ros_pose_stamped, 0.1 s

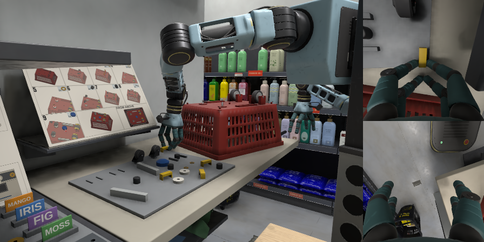R 334 -301 46, 0 0 -100, 0 100 0, 112, tips 19 -66 131, 19 66 131, -19 66 131, -19 -66 131. L 473 353 26, 6 11 -99, 93 34 10, 13, tips 19 12 132, 19 -17 131, -19 -8 131, -19 7 131. Base. Camera -444 859 303, 84 -52 -17, -52 -85 0
right_pose: {position: {x: 0.3337, y: -0.3013, z: 0.0465}, orientation: {x: 0.000, y: -1.000, z: 0.000, w: 0.001}}
right_gripper: {position: 0.1117}
right_thumb: {thumb_x: 0.0186, thumb_y: -0.0658, thumb_z: 0.1312}
right_index: {index_x: 0.0186, index_y: 0.0657, index_z: 0.1312}
right_middle: {middle_x: -0.0186, middle_y: 0.0657, middle_z: 0.1312}
right_ring: {ring_x: -0.0186, ring_y: -0.0657, ring_z: 0.1312}
left_pose: {position: {x: 0.4729, y: 0.3530, z: 0.0264}, orientation: {x: -0.570, y: -0.819, z: -0.063, w: 0.005}}
left_gripper: {position: 0.0129}
left_thumb: {thumb_x: 0.0190, thumb_y: 0.0122, thumb_z: 0.1316}
left_index: {index_x: 0.0186, index_y: -0.0169, index_z: 0.1312}
left_middle: {middle_x: -0.0186, middle_y: -0.0079, middle_z: 0.1313}
left_ring: {ring_x: -0.0186, ring_y: 0.0074, ring_z: 0.1313}
base: {forward: 0.0000, left: 0.0000, turn_left: 0.000}

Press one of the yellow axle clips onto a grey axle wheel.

right_pose: {position: {x: 0.3336, y: -0.3013, z: 0.0465}, orientation: {x: 0.000, y: -1.000, z: 0.000, w: 0.001}}
left_pose: {position: {x: 0.4728, y: 0.3530, z: 0.0262}, orientation: {x: -0.570, y: -0.820, z: -0.063, w: 0.005}}
left_gripper: {position: 0.0000}
left_thumb: {thumb_x: 0.0190, thumb_y: -0.0008, thumb_z: 0.1256}
left_index: {index_x: 0.0186, index_y: 0.0011, index_z: 0.1232}
left_middle: {middle_x: -0.0186, middle_y: 0.0081, middle_z: 0.1223}
left_ring: {ring_x: -0.0186, ring_y: -0.0086, ring_z: 0.1223}
base: {forward: 0.0000, left: 0.0003, turn_left: -0.001}
